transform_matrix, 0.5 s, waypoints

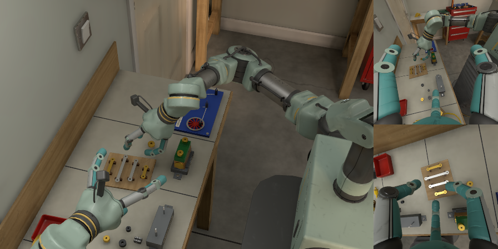R 555 -169 141, 52 8 -85, -55 -73 -41, 53, tips 0 -42 147, 27 15 147, -27 15 147. L 474 93 341, -16 -93 -34, -91 0 42, 142, tips 0 82 147, 71 -41 147, -71 -41 147. Camera 202 615 1158, 18 -65 -74, -96 -27 1
right matrix: 0.650 -0.554 0.520 0.555 -0.684 -0.725 0.082 -0.169 0.332 -0.409 -0.850 0.141; gripper: 0.053; thumb: 0.000 -0.042 0.147; index: 0.027 0.015 0.147; middle: -0.027 0.015 0.147
left matrix: 0.393 -0.906 -0.155 0.474 -0.373 -0.003 -0.928 0.093 0.840 0.423 -0.339 0.341; gripper: 0.142; thumb: 0.000 0.082 0.147; index: 0.071 -0.041 0.147; middle: -0.071 -0.041 0.147

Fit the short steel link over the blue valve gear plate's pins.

right matrix: 0.314 -0.908 0.278 0.568 -0.947 -0.320 0.022 -0.163 0.069 -0.271 -0.960 0.106; gripper: 0.019; thumb: 0.000 -0.018 0.147; index: 0.014 0.008 0.147; middle: -0.014 0.008 0.147
left matrix: 0.393 -0.906 -0.157 0.474 -0.375 -0.002 -0.927 0.093 0.840 0.423 -0.340 0.340
